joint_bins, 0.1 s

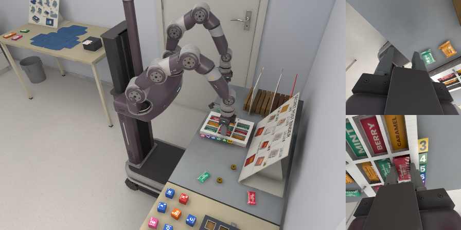R joints -19 45 5 95 0 35 18, 480 -47 43, 1 0 -100, 2 -100 0, 32. L joints 15 9 33 111 1 26 23, 359 267 79, 0 -1 -100, 63 -78 0, 46. Torso joints 618. Base. Camera 714 -1008 1016, -37 65 -66, 89 46 -5

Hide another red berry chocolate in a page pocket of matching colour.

128 128 128 128 128 128 128 79 128 128 128 128 128 128 128 125 128 128 128 128
